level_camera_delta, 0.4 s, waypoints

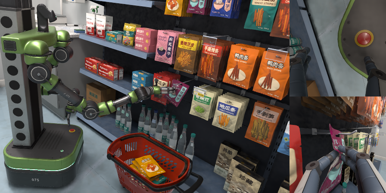R 250 550 1498, 99 -14 3, 1 -12 -99, 0, tips 0 -7 146, 12 10 148, -12 8 148. L -458 956 1663, 39 92 3, -85 37 -37, 126, tips 0 75 145, 12 -74 147, -12 -74 147. Camera 1271, 4 38 92, 100 -10 0

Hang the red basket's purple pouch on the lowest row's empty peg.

R500500500500500500534t500481500i500515498m500517498 L500500500
